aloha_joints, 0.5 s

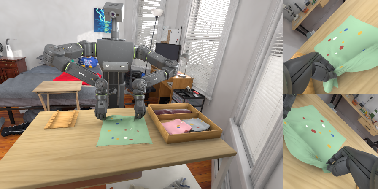R joints 89 32 -117 107 60 -62 90, 468 -94 40, -32 2 -95, 94 -6 -32, 0, tips 13 39 103, 19 46 107, 1 42 104, -11 39 102, -23 40 92. L joints 76 35 -99 102 56 -70 75, 493 99 45, -32 1 -95, -95 0 32, 0, tips 13 -31 106, 18 -43 106, 2 -41 106, -11 -38 102, -23 -40 92. Torso joints 732. Base. Camera 1226 -97 499, -89 26 -37, 25 96 8
[1.328, 0.615, -1.730, 1.779, 0.981, -1.228, 1.303, 0.00, 0.013, -0.031, 0.106, 0.018, -0.043, 0.106, 0.002, -0.041, 0.106, -0.011, -0.038, 0.102, -0.023, -0.040, 0.092, 1.551, 0.556, -2.045, 1.860, 1.047, -1.090, 1.578, 0.00, 0.013, 0.039, 0.103, 0.019, 0.046, 0.107, 0.001, 0.042, 0.104, -0.011, 0.039, 0.102, -0.023, 0.040, 0.092, 0.732, 0.000, 0.000, 0.000]

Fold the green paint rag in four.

[1.277, 0.664, -1.809, 1.928, 0.621, -1.183, 1.498, 0.00, 0.019, -0.075, 0.077, 0.014, -0.017, 0.091, 0.005, -0.027, 0.098, -0.011, -0.038, 0.102, -0.023, -0.040, 0.092, 1.490, 0.563, -2.111, 2.035, 0.642, -1.206, 1.885, 0.00, 0.018, 0.072, 0.079, 0.015, 0.019, 0.092, 0.004, 0.033, 0.099, -0.011, 0.039, 0.102, -0.023, 0.041, 0.092, 0.732, 0.000, 0.000, 0.000]
